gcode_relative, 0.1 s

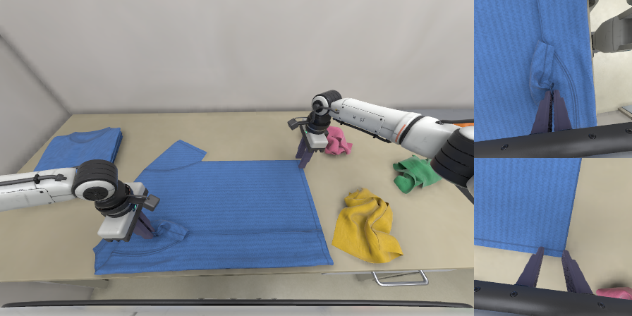R 584 -253 831, 0 0 -100, 100 2 0, 38. L 306 261 835, -7 0 -100, -100 -2 7, 5. Base. Head 0 50. Camera 147 0 1368, 64 0 -77, 0 -100 0

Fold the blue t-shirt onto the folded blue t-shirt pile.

T2 G91 G1 X7.5 Y-0.3 Z5.9 A0.0 B1.6 C0.0 S0.5
